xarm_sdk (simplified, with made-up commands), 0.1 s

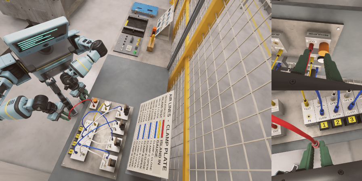R 572 -163 148, 41 27 -87, 57 -82 1, 15. L 513 19 131, 47 21 -86, -39 92 1, 35. Base. Camera 1045 -119 1062, -30 43 -85, 70 70 11
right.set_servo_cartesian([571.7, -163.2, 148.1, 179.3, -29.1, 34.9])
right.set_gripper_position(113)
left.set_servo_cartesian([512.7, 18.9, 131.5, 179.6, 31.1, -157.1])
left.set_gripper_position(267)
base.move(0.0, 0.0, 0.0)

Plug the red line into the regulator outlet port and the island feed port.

right.set_servo_cartesian([581.6, -144.2, 143.7, 179.3, -31.8, 34.1])
right.set_gripper_position(0)
left.set_servo_cartesian([505.9, 75.1, 163.9, 179.9, 23.1, -172.7])
left.set_gripper_position(306)
